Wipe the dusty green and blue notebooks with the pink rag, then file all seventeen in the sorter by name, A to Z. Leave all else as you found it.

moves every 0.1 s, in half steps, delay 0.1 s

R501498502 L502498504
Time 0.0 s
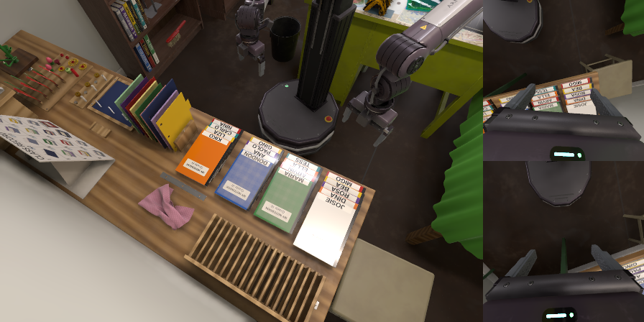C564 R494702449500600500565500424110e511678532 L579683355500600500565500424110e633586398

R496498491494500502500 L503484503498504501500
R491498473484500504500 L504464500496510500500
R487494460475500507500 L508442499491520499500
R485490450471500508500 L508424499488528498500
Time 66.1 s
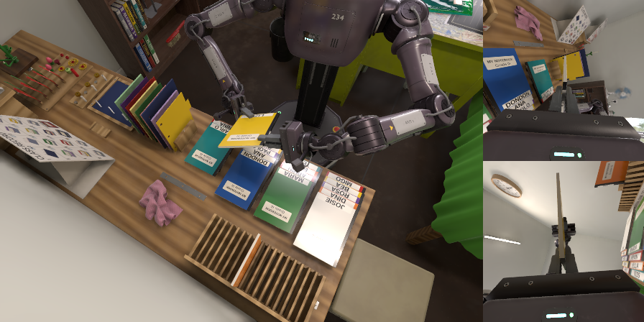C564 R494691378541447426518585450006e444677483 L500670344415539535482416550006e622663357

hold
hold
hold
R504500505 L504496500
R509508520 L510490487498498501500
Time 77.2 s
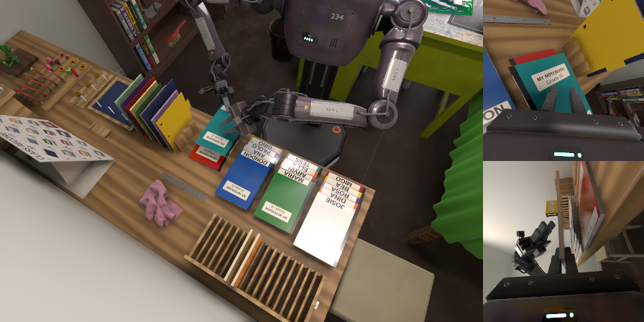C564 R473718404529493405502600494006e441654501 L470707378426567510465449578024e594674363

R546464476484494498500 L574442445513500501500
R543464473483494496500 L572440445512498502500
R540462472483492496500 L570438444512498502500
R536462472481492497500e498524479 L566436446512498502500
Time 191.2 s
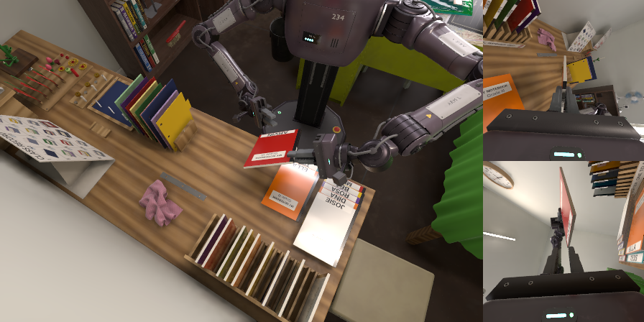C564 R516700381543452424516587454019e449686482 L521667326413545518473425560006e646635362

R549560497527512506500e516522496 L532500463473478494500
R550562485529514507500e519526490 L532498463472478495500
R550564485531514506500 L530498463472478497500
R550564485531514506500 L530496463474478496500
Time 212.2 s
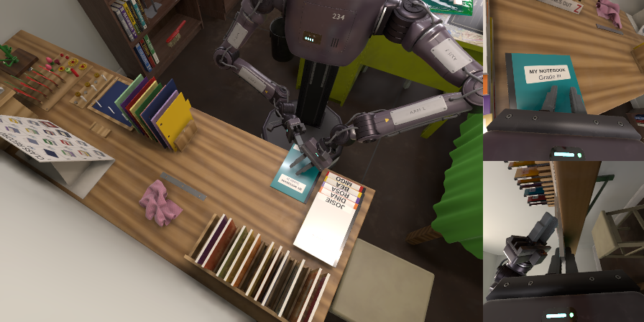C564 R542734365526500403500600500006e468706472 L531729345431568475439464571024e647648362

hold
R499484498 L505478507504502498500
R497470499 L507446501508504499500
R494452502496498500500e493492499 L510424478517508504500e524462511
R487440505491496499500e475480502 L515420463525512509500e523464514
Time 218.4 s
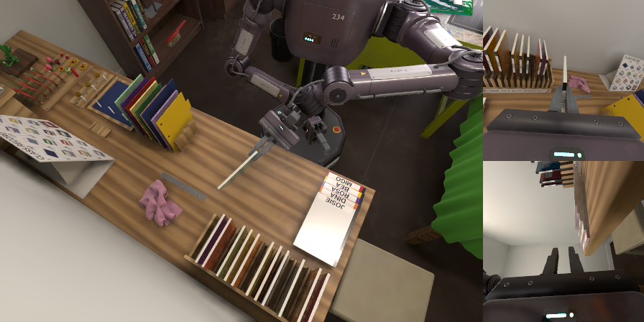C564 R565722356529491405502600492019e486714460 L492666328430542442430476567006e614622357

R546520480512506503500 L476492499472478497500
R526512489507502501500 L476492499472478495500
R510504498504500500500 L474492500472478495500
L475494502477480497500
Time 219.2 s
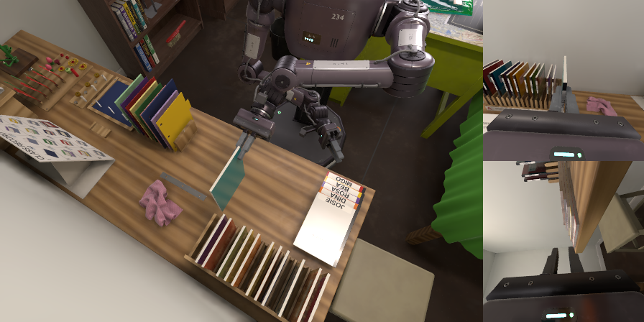C564 R574726352526500403500600500019e493715458 L483664327451521415413500550006e588625361

hold
hold
L487500484
L473502462
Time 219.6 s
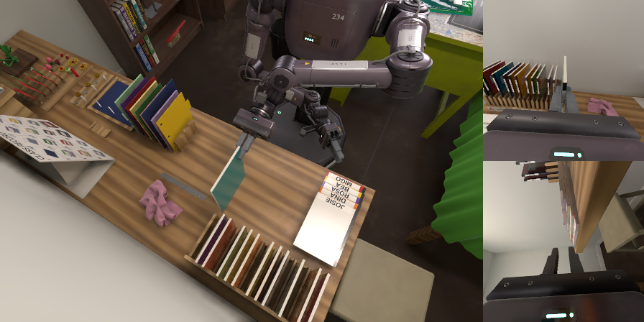C564 R574726352526500404500600500019e493715458 L483664326452521415413500549006e587625361

L458502437e474484515
L448502420e463490520
L445504417498502501500
L449508422496502502500
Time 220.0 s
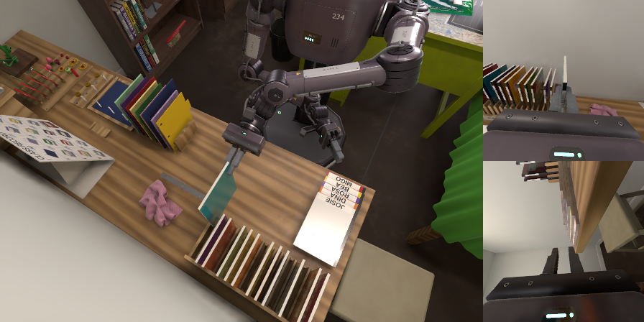C564 R574726352526500403500600500019e493715458 L473665311452521415413500549006e579624365

L458518431
L465530443
L472538455
L479544466
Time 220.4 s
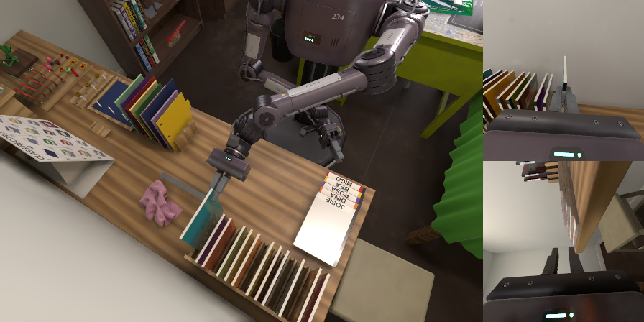C564 R574726352526500403500600500019e493715458 L464671296451520415413500550006e570633369

L488550481498500501500
L497554493e487556505
L501552497
L503552497500500500510
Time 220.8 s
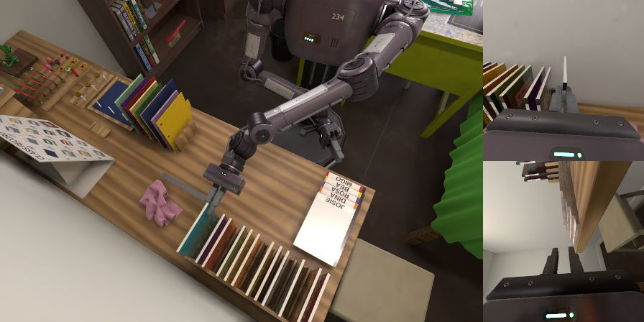C564 R574726352526500404500600500019e493715458 L461682292452520415413500549006e566643371

L501538497502500499504
R500500500 L501524497
L502510499
hold
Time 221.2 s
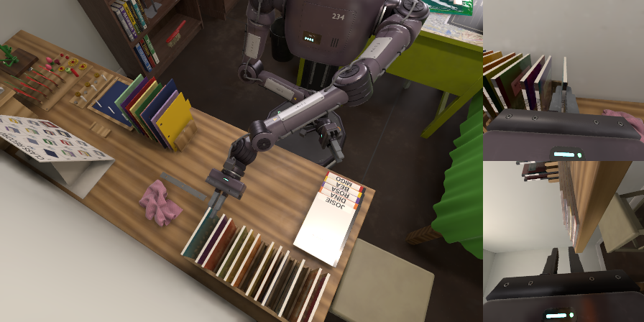C564 R574726352526500404500600500019e493715458 L461689292452520415413500549010e565647372

hold
hold
hold
hold
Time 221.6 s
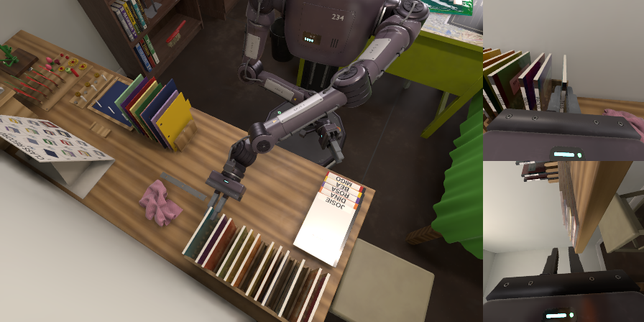C564 R574726351526500404500600500019e493715458 L461690292452521415413500549010e565647372

hold
hold
hold
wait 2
L503498503
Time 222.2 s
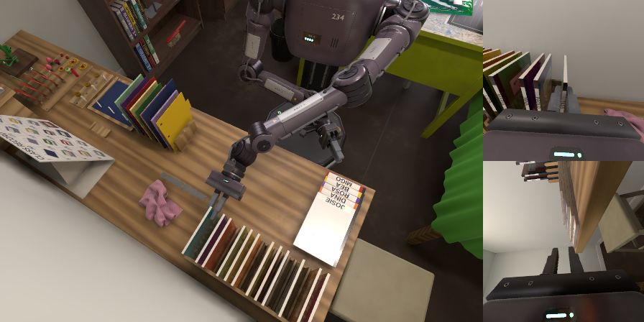C564 R574726351526500404500600500019e493715458 L461690292452521415413500549010e565647372

hold
L503496503
hold
L504496505
L512494519
L525488533500500500514
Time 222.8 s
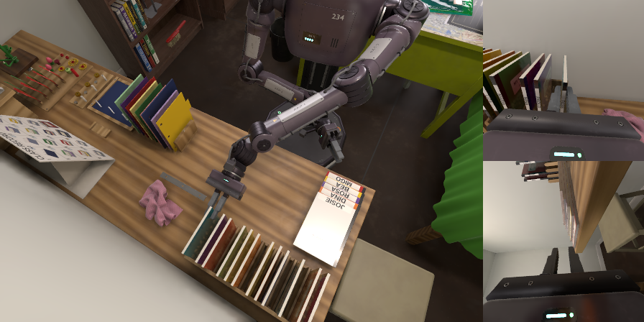C564 R574726351526500404500600500019e493715458 L461690293452521415413500549010e567645371

L547490539504502500500
L566498533511502500500
L585512510519504498500
L596526490524506501500
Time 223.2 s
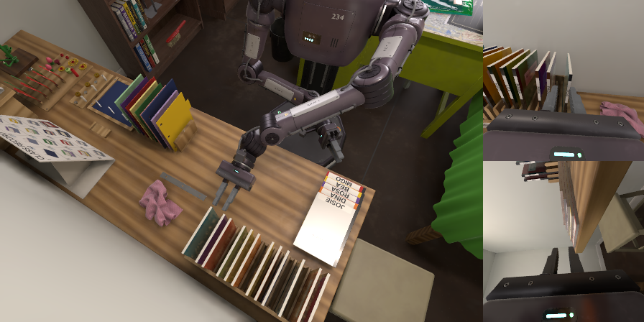C564 R574726352526500404500600500019e493715458 L472689300450525417414497551024e582637361

L602534478526506500500
L601538477528506499500
L601536477528506499500
L602534478528506499500
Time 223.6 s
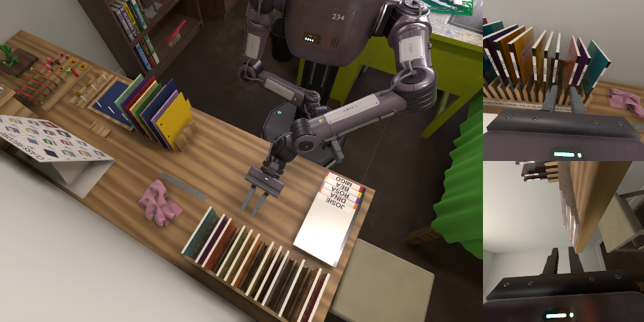C564 R574726351526500404500600500019e493715458 L494697295447541426416487553024e605634355

L601534481528506499500
L600534479528506499500
L600534479528506499500
L599532482528508499500e569502510
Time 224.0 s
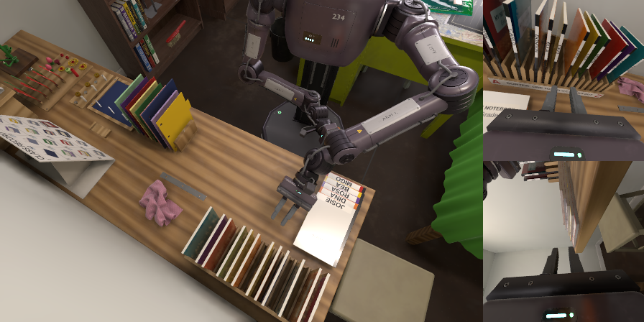C564 R574726351526500404500600500019e493715458 L514704290444554437418477553024e620635355

L599532482525506498500e559500512
L594530482525506498500e549502512
L578526484522506500500
L554516490515504500500
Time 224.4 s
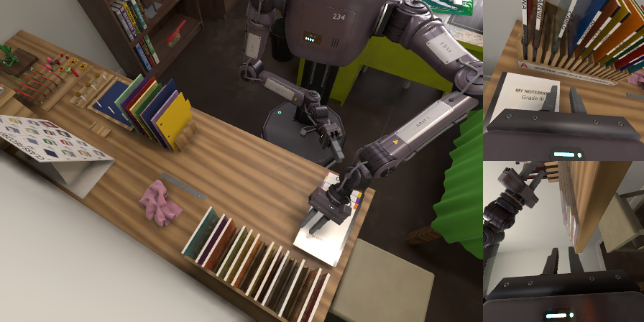C564 R574726351526500404500600500019e493715458 L538712285442567454421466551024e636635358

L527510497
L507502501
hold
hold
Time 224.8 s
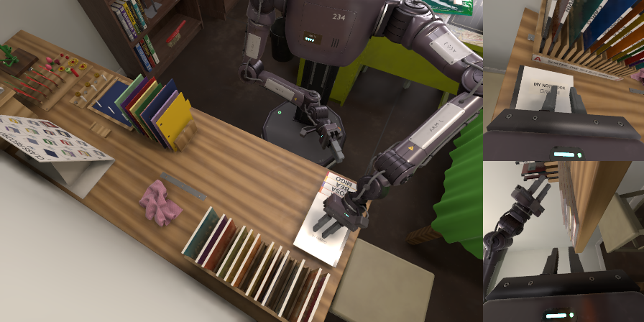C564 R574726351526500404500600500019e493715458 L543714284441569458422464551024e638636358

hold
hold
L496498502
hold
L496498502
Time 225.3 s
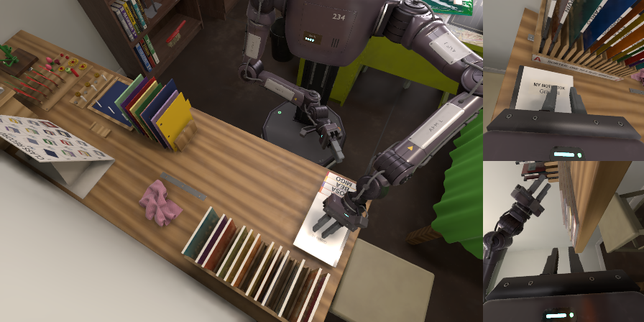C564 R574726351526500404500600500019e493715458 L543714284441569458422464550024e638636358

hold
hold
hold
R502498495 L499528503
R504500483 L501554502
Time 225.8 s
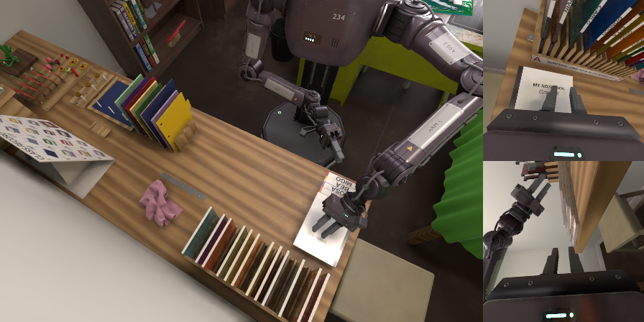C564 R574726351526500404500600500019e494715458 L543714284441569458422464551024e637637358

R505502472 L501548502
R507502465 L502524504
R507500471 L508506518500500500500
R505500481 L518506536
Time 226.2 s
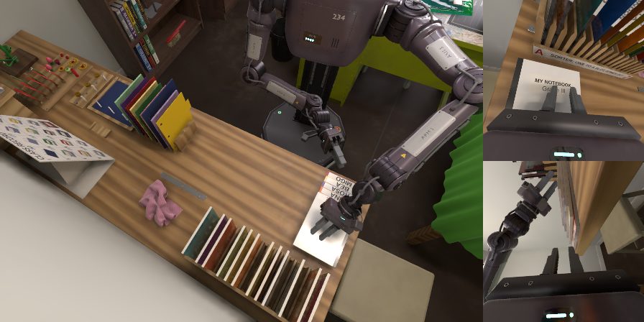C564 R576727344526500403500600500019e497715453 L543723284441569458422464551024e637640358

L532506556
R499498498 L541506572e564504527
L544506579e565510531
L545506581
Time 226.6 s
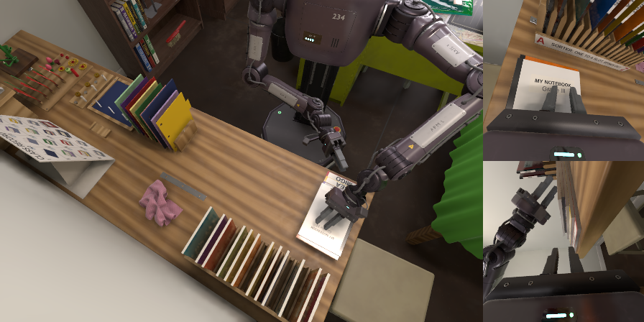C564 R576727342526500404500600500019e498715452 L549723294441569457422464551024e646640361

L545506581
R499500503500500500480 L542506578
R499498498 L534506564
R502498495 L524506546
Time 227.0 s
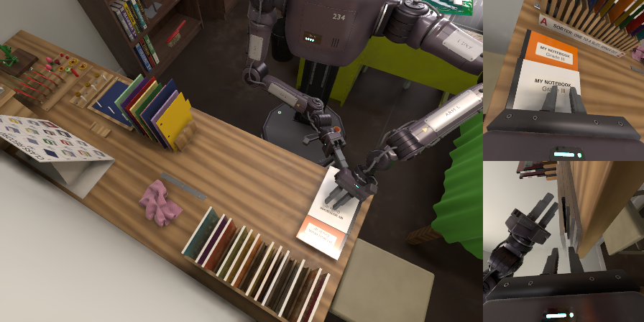C564 R576727342526500404500600500019e498715452 L559722312441568457422464551024e663642372

L512506528
hold
hold
hold
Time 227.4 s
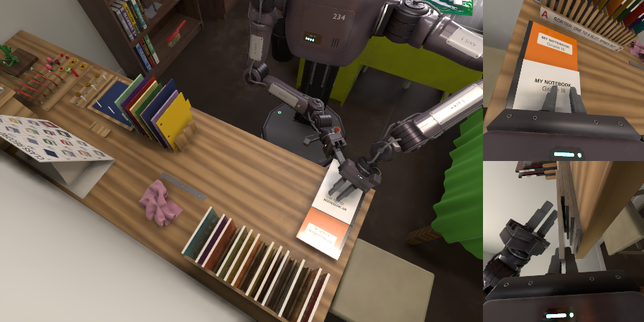C564 R577727342526500404500600500007e498715452 L561722316441568457422464551024e665642374

hold
R497478499 L504470505506502499500
R494460501 L507434501510504502500
R482444510493498499500e472490495 L505412491514510507500e513476514
R465438519488496498500e451488501 L500414489520518511500e502474504
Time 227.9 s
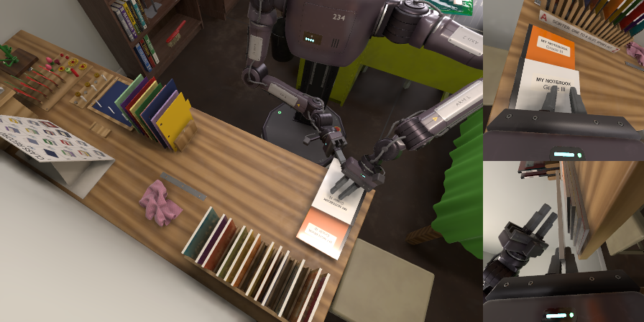C564 R575721342526500404500600500006e495714452 L563714315439569462423461551024e668639377

R439444526481494497500e428484515 L482418494521522513500
R417454531476490495500 L467422505518520512500
R409458537475490493500 L460420513514518512500
R407456537473490494500 L460418519513518510500
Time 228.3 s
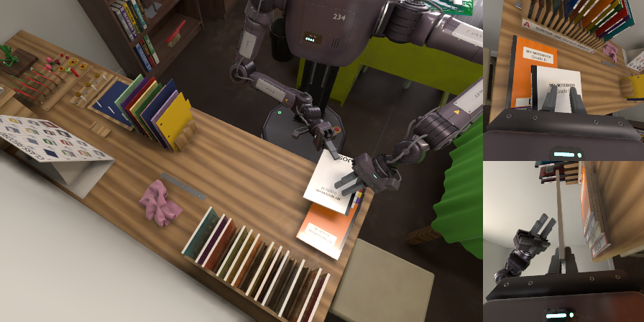C564 R561710347532486406503599486006e477709458 L558696314428567482436446555024e665635375

R412458538473490494500 L460416524513520510500
R410458538473490494500 L458418529513520510500
R408460539473490494500 L451422532512520508500
R407460537473490494500 L440426538512520508500
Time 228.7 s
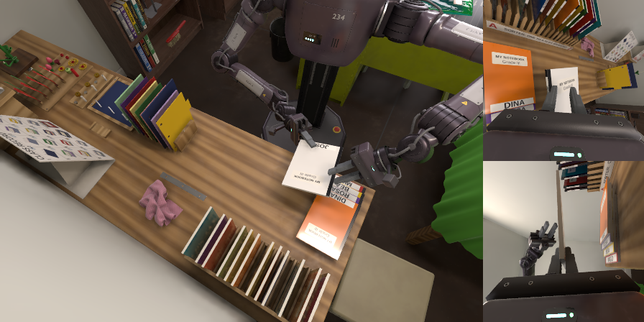C564 R541701356538467413509594468006e461700467 L549678320422563499448437558024e660630371

R407460537475490493500e454456530 L433430542514520507500e454470474
R412460538476490495500 L435436541513520505500
R428468531479492496500 L449448535511518506500
R450478521486496497500 L467464525511514506500
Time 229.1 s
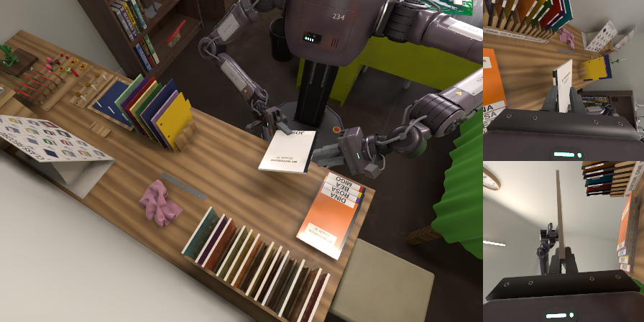C564 R521693364543451424516587453006e453692474 L535664328421558518460429558024e651625366

R477486512492498497500 L485480511508508503500
hold
hold
L503498501498500501500
